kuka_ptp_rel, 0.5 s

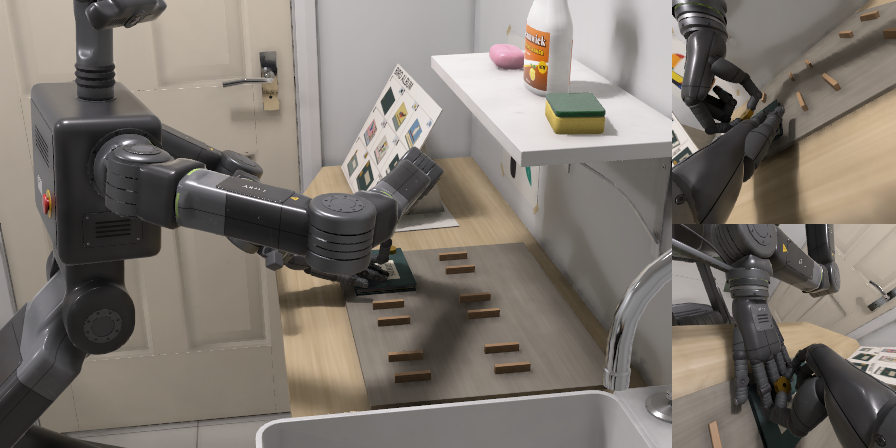R joints 86 50 -84 93 118 -74 -72, 449 -180 840, -1 0 -100, -33 94 1, 10, tips 18 30 107, 18 63 108, 6 45 63, -10 43 56, -22 42 51. L joints 65 -7 -95 100 9 -97 89, 382 -178 768, 22 -5 -98, -95 20 -22, 30, tips 56 -104 74, 26 -144 97, 4 -154 102, -18 -145 97, -40 -123 85. Torso joints 216. Base. Camera -217 -1505 1560, 38 83 -40, 90 -43 -3

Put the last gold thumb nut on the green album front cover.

R: PTP_REL {A1 0.37, A2 -23.59, A3 0.26, A4 -22.20, A5 -0.14, A6 -11.00, A7 -15.50}
R: GRIP(0.0)
L: PTP_REL {A1 -0.04, A2 -0.18, A3 -0.06, A4 -0.28, A5 -0.01, A6 0.05, A7 -0.02}
L: GRIP(14.5)
L: SET_middle({middle_x 0.8, middle_y 0.3, middle_z -0.6})
